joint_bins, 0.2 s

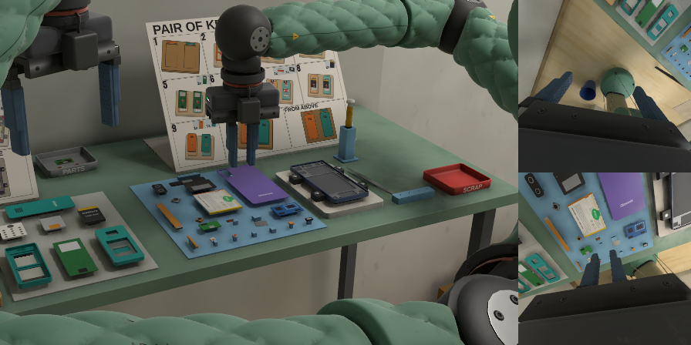R joints 104 39 -89 118 -76 94 -68, 637 -70 117, 0 -1 -100, -54 -84 1, 20. L joints 120 65 -83 120 -61 112 -118, 550 329 302, 0 0 -100, 0 -100 0, 110. Torso joints 490. Camera -111 798 604, 58 -71 -41, -77 -64 3

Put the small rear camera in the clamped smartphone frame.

129 121 119 120 126 121 170 46 128 128 128 128 128 128 128 255 127
